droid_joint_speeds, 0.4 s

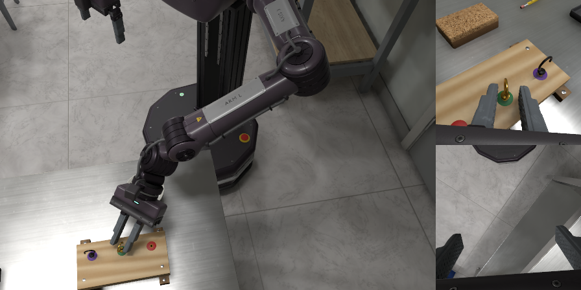R joints 161 8 -127 113 -36 56 -161, 376 -2 266, 0 0 -100, 0 100 0, 110. L joints 98 56 -122 92 -22 -32 -57, 687 344 57, 79 14 -60, 17 -99 0, 24. Torso joints 670. Camera 809 665 946, -44 -31 -85, -63 77 5

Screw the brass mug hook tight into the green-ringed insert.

[0.00, 0.00, -0.01, 0.00, 0.00, 0.00, -0.01, 0.00, 0.02, 0.16, -0.01, 0.08, 0.01, 0.00, -0.05, 0.78, 0.000]
